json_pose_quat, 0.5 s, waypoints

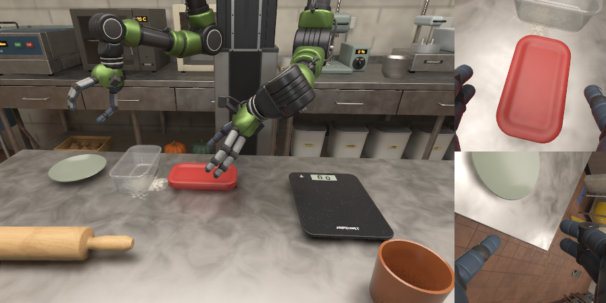R 313 -446 133, 45 -50 -74, 50 -55 67, 65, tips 0 -42 146, 12 40 146, -12 40 146. L 457 -72 83, 12 -66 -74, -99 -15 -2, 122, tips 0 70 145, 12 -69 146, -12 -69 146. Camera 1020 -4 387, -88 -5 -46, -6 100 0
{"right": {"position": [0.313, -0.446, 0.133], "rotation": [0.336, 0.870, 0.336, 0.131], "gripper": 0.065, "thumb": [0.000, -0.042, 0.146], "index": [0.012, 0.040, 0.146], "middle": [-0.012, 0.040, 0.146]}, "left": {"position": [0.457, -0.072, 0.083], "rotation": [0.225, 0.705, -0.612, 0.280], "gripper": 0.122, "thumb": [0.000, 0.070, 0.145], "index": [0.012, -0.069, 0.146], "middle": [-0.012, -0.069, 0.146]}}

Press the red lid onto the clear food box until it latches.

{"right": {"middle": [-0.012, 0.041, 0.146]}, "left": {"position": [0.448, -0.082, 0.080], "rotation": [0.236, 0.691, -0.624, 0.279]}}
